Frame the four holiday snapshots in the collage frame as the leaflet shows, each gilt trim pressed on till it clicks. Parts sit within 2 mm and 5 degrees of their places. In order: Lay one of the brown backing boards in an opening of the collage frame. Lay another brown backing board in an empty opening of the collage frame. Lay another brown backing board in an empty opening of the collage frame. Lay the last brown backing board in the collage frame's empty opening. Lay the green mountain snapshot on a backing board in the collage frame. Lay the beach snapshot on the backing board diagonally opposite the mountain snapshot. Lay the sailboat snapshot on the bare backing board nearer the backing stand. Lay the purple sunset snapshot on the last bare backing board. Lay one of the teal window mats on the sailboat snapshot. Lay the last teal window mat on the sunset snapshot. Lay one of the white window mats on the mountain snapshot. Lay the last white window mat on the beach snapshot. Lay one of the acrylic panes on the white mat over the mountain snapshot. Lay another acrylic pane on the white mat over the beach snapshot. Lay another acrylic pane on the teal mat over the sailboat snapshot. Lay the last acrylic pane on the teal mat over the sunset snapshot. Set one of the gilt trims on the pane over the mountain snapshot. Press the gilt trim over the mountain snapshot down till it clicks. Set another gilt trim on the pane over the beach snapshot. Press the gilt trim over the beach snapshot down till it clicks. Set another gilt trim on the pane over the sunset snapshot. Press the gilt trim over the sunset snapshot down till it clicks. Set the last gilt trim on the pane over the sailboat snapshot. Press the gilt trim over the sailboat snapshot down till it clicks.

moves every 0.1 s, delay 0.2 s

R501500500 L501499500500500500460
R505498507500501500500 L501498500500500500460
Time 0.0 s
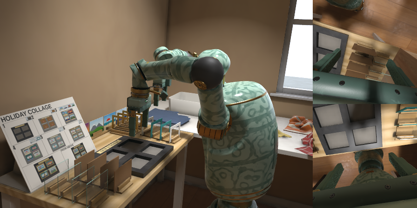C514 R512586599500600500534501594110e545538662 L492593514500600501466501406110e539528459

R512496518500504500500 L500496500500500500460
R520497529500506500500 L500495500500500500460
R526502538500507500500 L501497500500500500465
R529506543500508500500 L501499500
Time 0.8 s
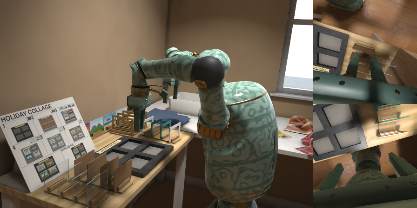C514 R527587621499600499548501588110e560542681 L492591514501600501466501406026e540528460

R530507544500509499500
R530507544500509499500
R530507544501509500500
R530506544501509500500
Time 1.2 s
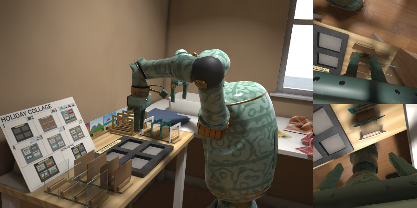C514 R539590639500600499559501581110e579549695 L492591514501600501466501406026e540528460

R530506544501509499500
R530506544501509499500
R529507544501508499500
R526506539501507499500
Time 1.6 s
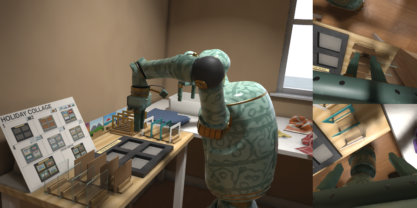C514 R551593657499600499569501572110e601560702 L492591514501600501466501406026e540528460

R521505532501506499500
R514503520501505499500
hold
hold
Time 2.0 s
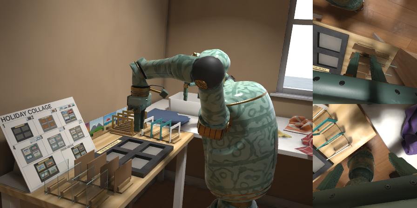C514 R561596672499600499576501565110e617573703 L492591514501600501466501406026e540528460

R500499500
hold
hold
hold
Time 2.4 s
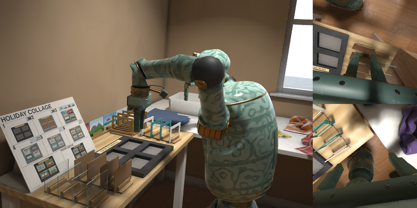C514 R562596673500600500577500564110e618575702 L492591514501600501466501406026e540528460

hold
L499499500500500501500
L496499499501499502500
L492499499503497504500
L488500498504496506500
L484499497505495508500
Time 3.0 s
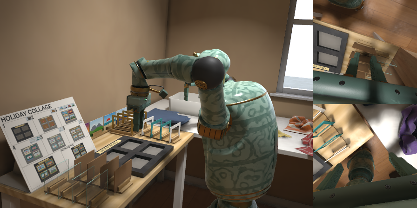C514 R562596673500600500577500564110e618575702 L491591514499600502467501406026e540528459

L480498497507495510500
L475497497508494512500e504513487
L471496496509493514500e505514487
L468494495511492516500e505517486
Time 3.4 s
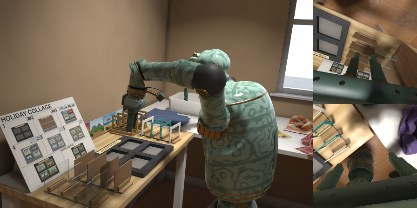C514 R562596673500600500576500564110e618575702 L483591513486599510473506404026e540533455

L464491495513492517500e504521484
L461489495513493519500e503523484
L459486495514493521500e502526484
L459483496515494522500e501528484
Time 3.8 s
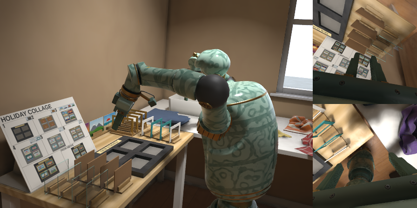C514 R562596673500600500576500564110e618575702 L469588511463590523482517403026e542539450

L459479497516495523500e498531485
L459476500517497525500e495534486
L461473503518499526500e493536488
L465469507517501527500
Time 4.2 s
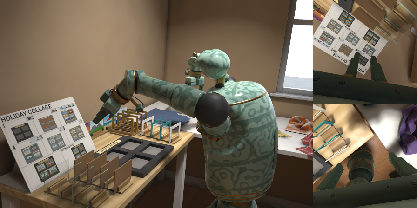C514 R562596673500600500576500564110e618575702 L452581509436568537482533407026e542551443

L470466512517504528500
L476463519516507529500
L484461525515510529500
L492460526513511529500
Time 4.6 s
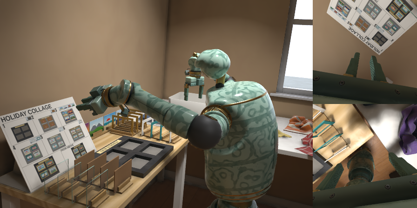C514 R562596673500600500577500564110e618575702 L438568513419529552464545418026e537565439

L498460523510511530500
L504462521506512530500
L510466523503514529500
L517473528500516528500
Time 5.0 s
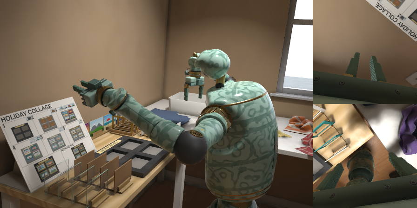C514 R562596673500600500577500564110e618575702 L435552523426486565435536433026e529577441

L524482534496519527500
L530492539492521525500e478504512
L533504541489522523500
L535514541485523521500
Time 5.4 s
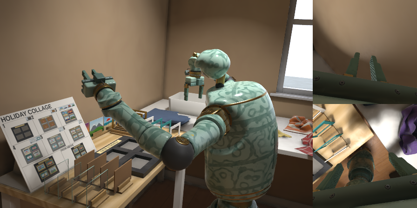C514 R562596673500600500576500564110e618575702 L443542535454463581412504452026e521584444

L535526539481523519500
L534535536478523517500
L531542531475522515500e480492516
L526548524471520513500e482488515
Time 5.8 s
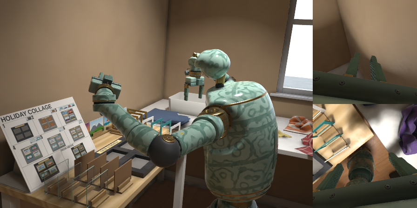C514 R562596673500600500576500564110e618575702 L457550552492475597406470485026e512584450

L520551516469517511500e483487516
L513554508467514509500e484487516
L507552500466511509500e486486515
L501549492466508508500e487485515
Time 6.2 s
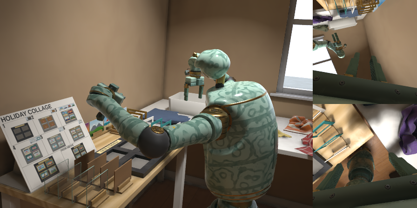C514 R562596673500600500577500564110e618575702 L467570561520517596414456526026e505581456

L495544486466505506500e489482515
L491538480466502506500
L488531476467499506500
L486524473469496505500
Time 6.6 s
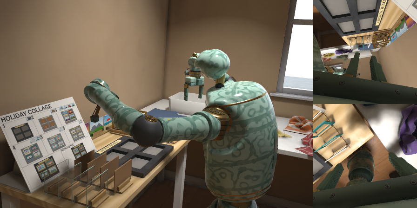C514 R562596673500600500577500564110e618575702 L466590557526561575422467553026e500575462

L484517472471494505500
L484511471474494505500
L485506472476493505500
L486502474478492505500
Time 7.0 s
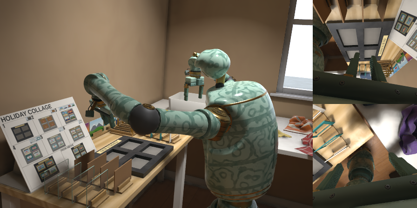C514 R562596673500600500577500564110e618575702 L460600546517589543420486559026e497567468

L487499476481491505500
L489497478484492505500e499491506
L490496481486493505500e499492506
L492495485489494504500e499494505
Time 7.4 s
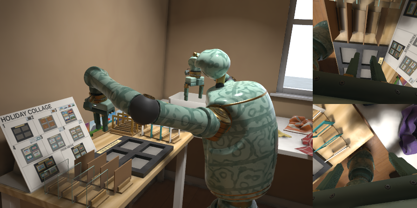C514 R562596673500600500577500564110e618575702 L454601535507598517414497551026e496561471

L495495488491495503500
L497496491494496502500
L497497494496497502500
hold
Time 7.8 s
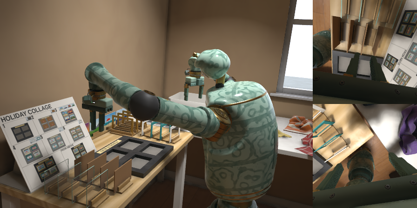C514 R562596673500600500576500564110e618575702 L451599529501600502410500544026e496558473

hold
L501501500
L501510500
L501521500
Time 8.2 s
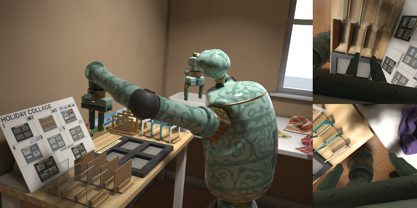C514 R562596673500600500576500564110e618575702 L450599528500600500409500542026e496557474

L501534500
L501542500
L501539500
L501529499
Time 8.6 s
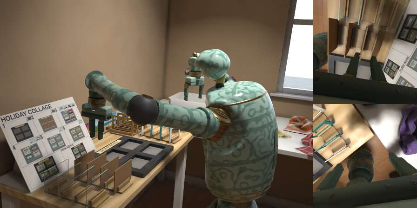C514 R562596673500600500576500564110e618575702 L451609528500600500409500542026e495561472

L501515499
L501505500
hold
hold
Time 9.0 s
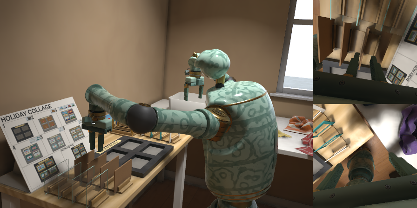C514 R562596673500600500577500564110e618575702 L451620528500600500409500542026e495567471

L502508499500500499500
L504517498
L503521498501500499500
L502521499
L502519500
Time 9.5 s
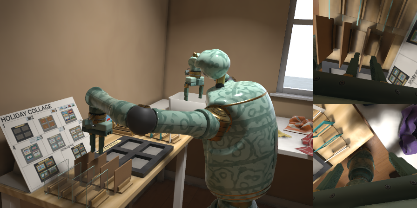C514 R562596673500600500577500564110e618575702 L451623528501600500409501542026e495569470

L501516500
L501509499
L500503499
hold
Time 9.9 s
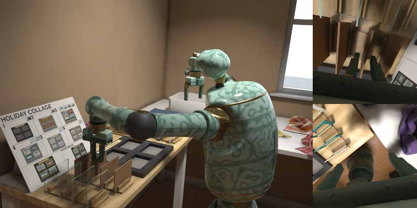C514 R562596673500600500577500564110e618575702 L452631528501600501409501542026e494573469

L501499500500500500474
L501499500
hold
L500500500
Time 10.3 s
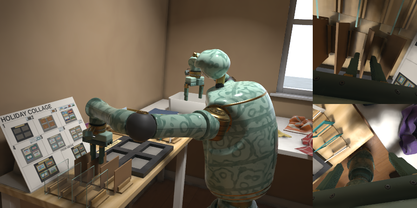C514 R562596673500600500577500564110e618575702 L452632528501600501409501542025e495573469

L500497500
L500485500
L501473503500500499500
L504474516499500496500
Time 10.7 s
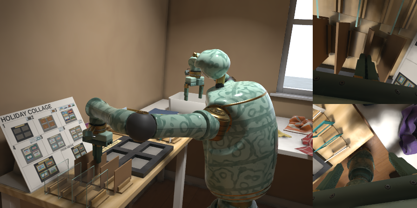C514 R562596673500600500577500564110e618575702 L452632528501600501409501542003e494573469

L507483532497500492500
L509494545496499489500
L511502552497499488500e479493551
L513506554497499487500e481500555
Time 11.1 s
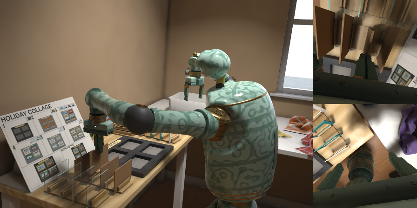C514 R562596673500600500577500564110e618575702 L453623534507600499410507542003e491569476

L512506554497499487500e484504559
L512506554497499487500
L512506552497500488500
L511505545497500490500
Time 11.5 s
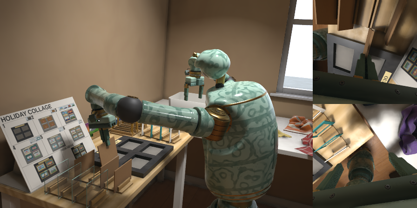C514 R562596673500600500576500564110e618575702 L458625556526596494412526540003e483568499

L508503535498499493500
L505502519499499496500
hold
hold
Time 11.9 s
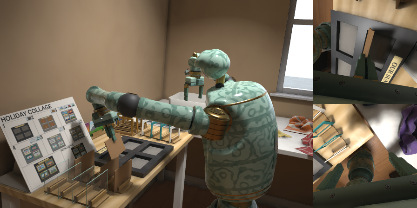C514 R562596673500600500576500564110e618575702 L462627575541591489417541538003e482571522

hold
hold
hold
L501502498501500499500
L502505498501499499500
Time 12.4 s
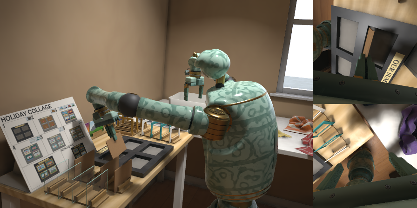C514 R562596673500600500577500564110e618575702 L463627577542590490418542538003e482571524

L502507497501499499500
L501506497501499499500
L501504497500500500500
L502503497499501501500
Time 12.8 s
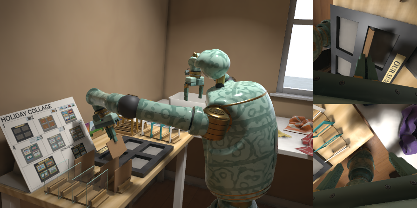C514 R562596673500600500577500564110e618575702 L463629576543590491418543537003e482573523

L503506499497502502500
L504509501496502502500
L504509501495502502500
L503505501496502501523
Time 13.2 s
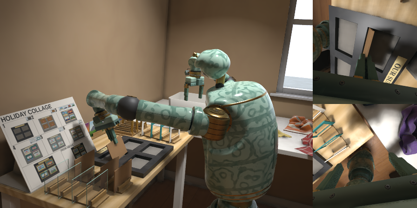C514 R562596673500600500577500564110e618575702 L464631575542590490418543538003e482574522

L502502501
L501500500499501501500
hold
L500499500
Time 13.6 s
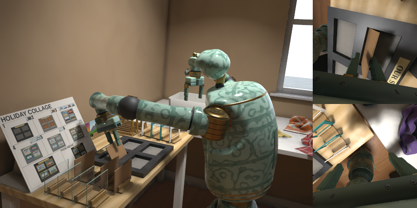C514 R562596673500600500576500564110e618575702 L465634576540590484418544537026e482574525

L495502503501500502500
L489506505503500505500
L485509506503500506500
L484510507502500505500
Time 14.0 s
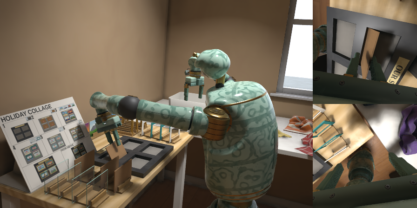C514 R562596673500600500576500564110e618575702 L464634576539591484417542538026e482574526

L487511506502500505500
L492513504503500506500
L495514502503500506500
L496513502503500506500
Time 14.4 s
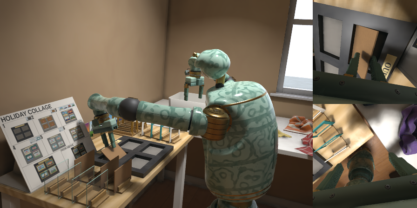C514 R562596673500600500577500564110e618575702 L458639579532594487415535539026e482577528

L492508504503500506500
L488502506503500506500
L490498504
hold
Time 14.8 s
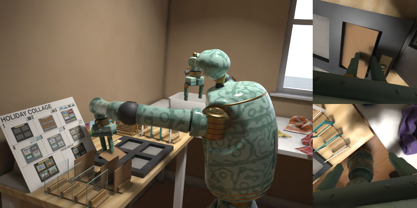C514 R562596673500600500576500564110e618575702 L455644580524597491412525540026e482580526

L500499500500500501500
hold
hold
hold
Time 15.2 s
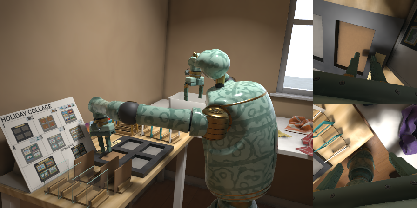C514 R562596673500600500577500564110e618575702 L453644582520598492411522541026e482580527

hold
L503492489501500501500
L505484477501500502500
L507480464501500503500
L509481457502500504500
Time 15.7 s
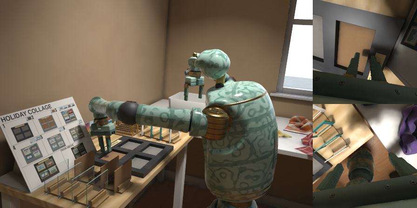C514 R562596674500600500577500564110e618575702 L453643580520598492411521541026e482579524

L511483453502500504500
L512482452502500504500
L511482452501500504500
L511482452501500504500
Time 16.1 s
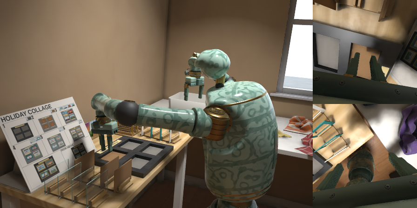C514 R562596673500600500577500564110e618575702 L456635564514599495410514541026e482573503

L511483452501501503500
L511482451501501503500
L511482451501500504500
L511483453501500504500
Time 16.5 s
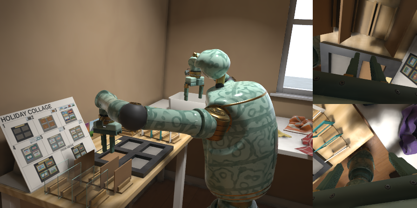C514 R562596673500600500577500564110e618575702 L461628544507600497409507542026e489570481

L510485461501500503500
L507489470501500502500
L504494483
hold
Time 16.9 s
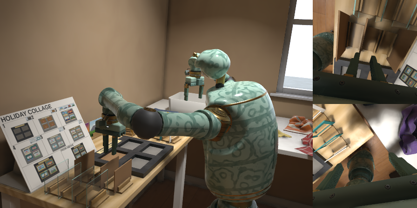C514 R562596673500600500577500564110e618575702 L465621526501600500409501542026e500569463

hold
hold
L501507499
L500516499
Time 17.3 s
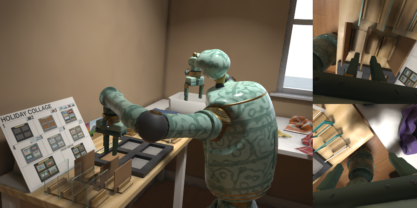C514 R562596673500600500577500564110e618575702 L466620521500600500409500542026e503570460

L500521499
L500521499
L501519499
L500517499
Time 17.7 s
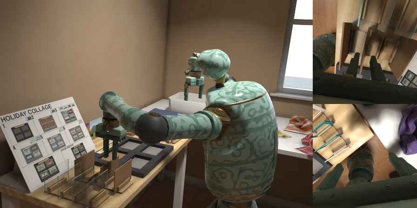C514 R562596673500600500576500564110e618575702 L466625521501600500409500542026e503572459

L500510500
hold
hold
L501499500500501500474
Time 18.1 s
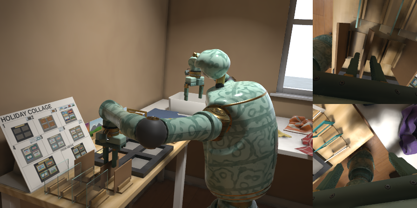C514 R562596673500600500576500564110e618575702 L465632521501600500409501542026e502575459

hold
hold
hold
hold
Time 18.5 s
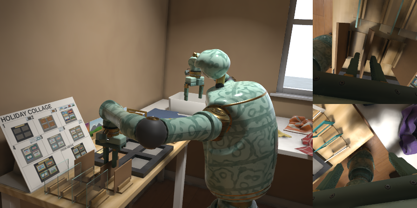C514 R562596673500600500577500564110e618575702 L466632521501600500410501543026e502575459

hold
L500497500
L500485500
L502474502500499499500
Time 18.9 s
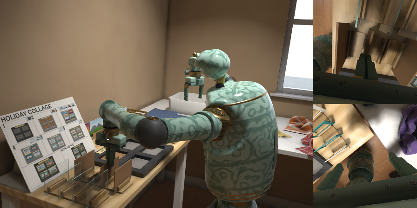C514 R562596673500600500577500564110e618575702 L466632521501600500410500543003e502575459

L509474513499499496500e493486510
L516482526498499492500e485486520
L523493538497500489500e478489530
L528502545497500487500e474495538
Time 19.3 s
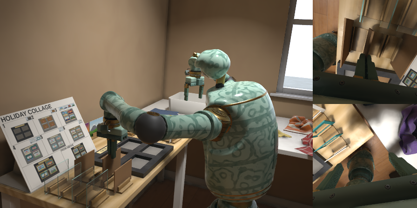C514 R562596673500600500576500564110e618575702 L468624525504600499409504542003e502571461

L530506547497499486500e474501541
L530506548498498486500e476505543
L530506547498499486500e479507543
L529506546498499486500e482508544
